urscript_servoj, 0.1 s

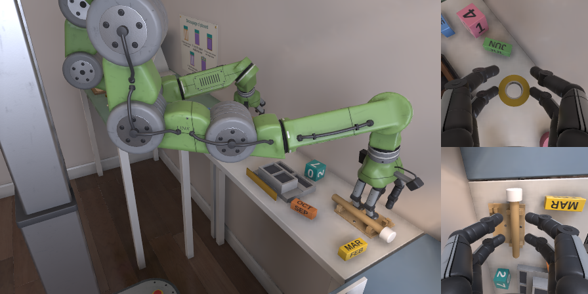R joints 28 -2 70 34 149 113 -63, 552 -416 93, 21 0 -98, -98 0 -21, 31, tips 18 -24 146, 18 23 146, -18 23 146, -18 -23 146. L joints -16 -11 66 47 118 100 -54, 599 182 88, 41 42 -81, 78 -63 7, 44, tips 18 30 147, 18 -30 147, -18 -32 147, -18 32 147. Torso joints 776. Base. Camera -68 -750 586, 44 75 -49, 87 -50 1
servoj([0.4805, -0.0291, 1.2303, 0.5967, 2.5946, 1.9647, -1.1066]) # right
rq_move(192) # right
set_thumb([0.018, -0.024, 0.146]) # right
set_index([0.018, 0.023, 0.146]) # right
set_middle([-0.018, 0.023, 0.146]) # right
set_ring([-0.018, -0.023, 0.146]) # right
servoj([-0.2784, -0.1996, 1.1543, 0.8129, 2.0607, 1.7510, -0.9417]) # left
rq_move(165) # left
set_thumb([0.018, 0.030, 0.147]) # left
set_index([0.018, -0.030, 0.147]) # left
set_middle([-0.018, -0.032, 0.147]) # left
set_ring([-0.018, 0.032, 0.147]) # left
set_torso([0.776])
set_base([0.000, 0.000, 0.0000])

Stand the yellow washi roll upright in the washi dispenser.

set_index([0.018, 0.024, 0.146]) # right
set_middle([-0.018, 0.024, 0.146]) # right
set_ring([-0.018, -0.024, 0.146]) # right
servoj([-0.1978, -0.2303, 1.2301, 0.8309, 2.1561, 1.8746, -1.0176]) # left
rq_move(164) # left
set_index([0.018, -0.031, 0.147]) # left
set_middle([-0.018, -0.026, 0.146]) # left
set_ring([-0.018, 0.026, 0.146]) # left
set_base([0.000, 0.000, -0.0001])
